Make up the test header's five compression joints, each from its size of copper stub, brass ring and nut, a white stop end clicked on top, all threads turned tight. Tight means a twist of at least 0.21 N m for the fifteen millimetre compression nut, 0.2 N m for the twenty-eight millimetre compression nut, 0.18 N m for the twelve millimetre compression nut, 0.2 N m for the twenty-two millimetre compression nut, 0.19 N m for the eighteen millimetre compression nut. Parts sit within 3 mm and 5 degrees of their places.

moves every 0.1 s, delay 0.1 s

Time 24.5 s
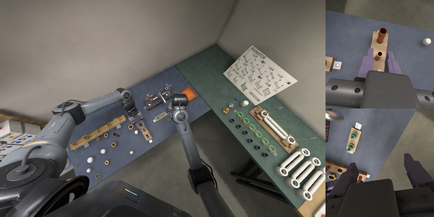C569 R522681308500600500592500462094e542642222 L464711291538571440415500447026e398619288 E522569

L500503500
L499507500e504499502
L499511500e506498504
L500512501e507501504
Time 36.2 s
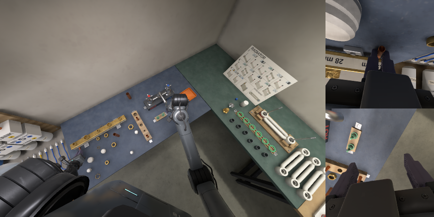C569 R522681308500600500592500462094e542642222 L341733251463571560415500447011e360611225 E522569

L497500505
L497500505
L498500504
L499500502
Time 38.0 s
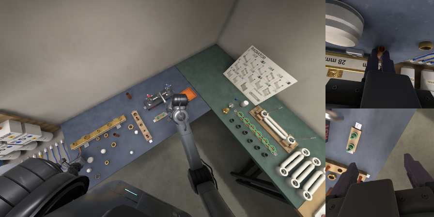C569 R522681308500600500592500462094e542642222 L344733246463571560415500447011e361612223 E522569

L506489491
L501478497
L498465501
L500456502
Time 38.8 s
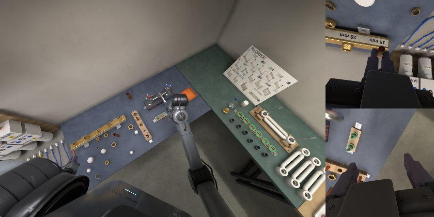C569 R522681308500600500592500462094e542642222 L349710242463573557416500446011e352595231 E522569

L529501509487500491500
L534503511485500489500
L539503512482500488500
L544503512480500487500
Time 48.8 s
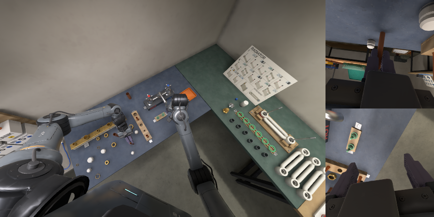C569 R522681308500600500592500462094e542642222 L442722266528571435592500539011e384620276 E522569

hold
hold
L500500500500500500523
hold
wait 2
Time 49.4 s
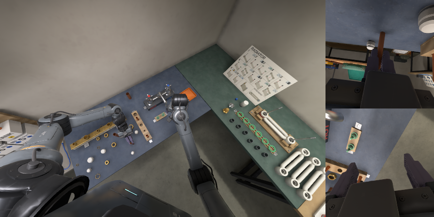C569 R522681308500600500592500462094e542642222 L442722266528571435592499539011e385621276 E522569

hold
hold
hold
hold
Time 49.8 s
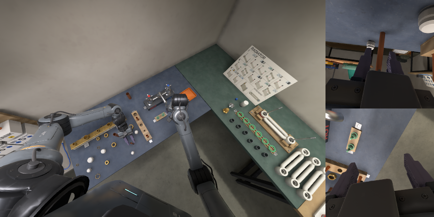C569 R522681308500600500592500462094e542642222 L442722266528571435592500539034e385621276 E522569

hold
hold
hold
hold
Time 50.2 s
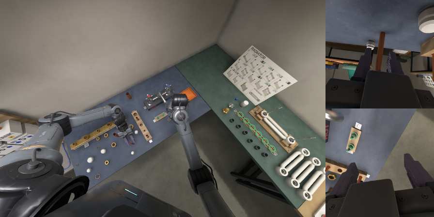C569 R522681308500600500592500462094e542642222 L442722266528571435592500539034e385621276 E522569

hold
hold
hold
hold
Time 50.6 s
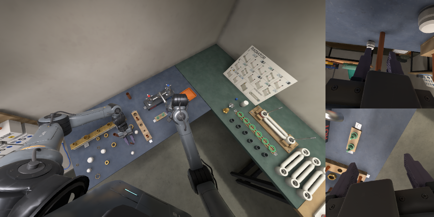C569 R522681308500600500592500462094e542642222 L442722266528571435592499539034e385621276 E522569

hold
hold
hold
hold
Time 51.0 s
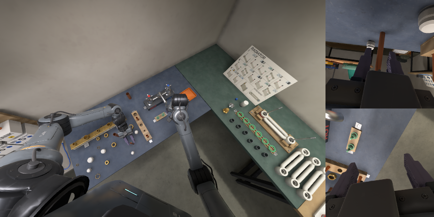C569 R522681308500600500592500462094e542642222 L442722266528571435592500539034e385621276 E522569

hold
hold
L500493500
L500485500499500501500
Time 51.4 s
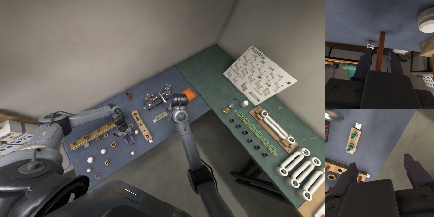C569 R522681308500600500592500462094e542642222 L442722266528571435592500539034e385621276 E522569

L499477500
L501473500501501500500
L504474501504504501500
L508479503507508503500e497487510
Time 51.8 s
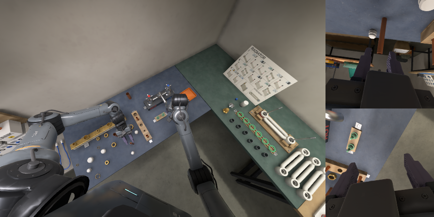C569 R522681308500600500592500462094e542642222 L442712266526572436592500538034e380616276 E522569

L516489506511514504500e510493517
L521499509516520504500e521502519
L527503511521524503500e528504523
L530503512523527502500e532501527
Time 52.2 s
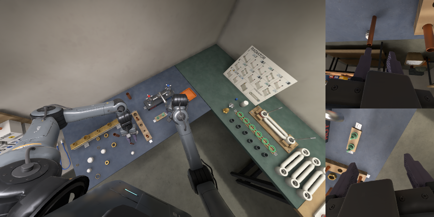C569 R522681308500600500592500462094e542642222 L449709269508585448599500515034e383614282 E522569

L532502514524528499500e533502523
L532502514524527497500
L530501512522524496500
L527501511518521495500
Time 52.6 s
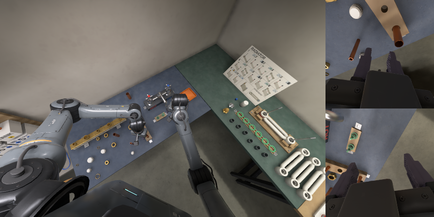C569 R522681308500600500592500462094e542642222 L463709274495598481596500474034e397615291 E522569

L520500509513516495500
L513500505509510496500
L505500502504505498500
hold
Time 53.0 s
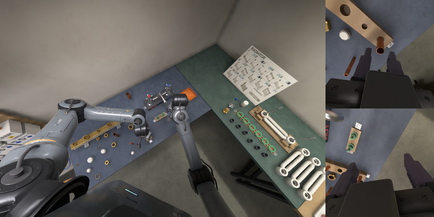C569 R522681308500600500592500462094e542642222 L471709278499600500589500454034e402617292 E522569

hold
L500500500
L500501500
L500507500
L500514501
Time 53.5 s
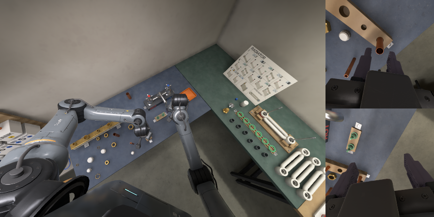C569 R522681308500600500592500462094e542642222 L471709278500600500588500453034e402617292 E522569

L500519501
L500521500
L500518499
L500512500
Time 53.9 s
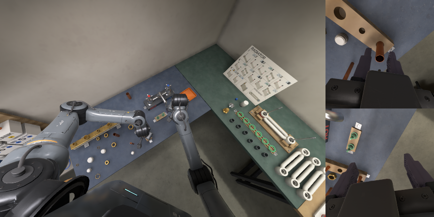C569 R522681308500600500592500462094e542642222 L471717278499600499588500453034e403620290 E522569

L500506501
hold
hold
L500500500501500500466
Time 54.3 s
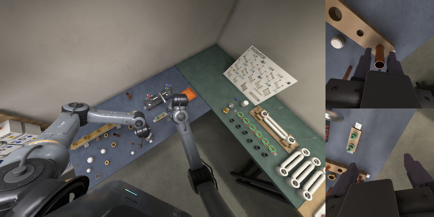C569 R522681308500600500592500462094e542642222 L471720278500600500588500453034e403621289 E522569

L500500500
hold
hold
hold
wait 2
